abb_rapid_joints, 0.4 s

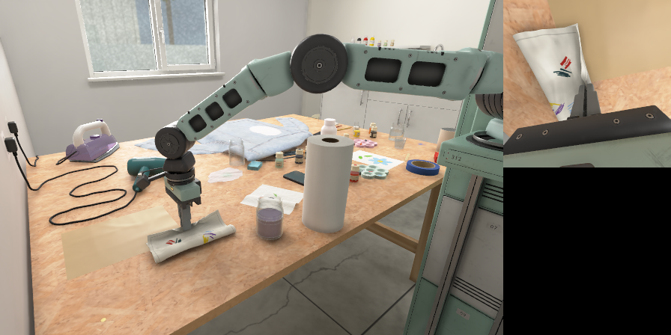R joints 40 77 -3 48 3 56 -45, 732 -568 24, 0 1 -100, 3 -100 -1, 2. Torso joints 691. Camera 935 47 422, -51 -78 -37, -83 55 0
MoveAbsJ [40.2,77.0,-2.6,47.7,3.3,55.8,-44.6], vmax, fine, tool0;
g_MoveTo 2.4;
Set_torso [690.5];

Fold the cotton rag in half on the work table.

MoveAbsJ [40.1,77.1,-2.6,47.5,3.3,55.9,-44.5], vmax, fine, tool0;
g_MoveTo 42.4;
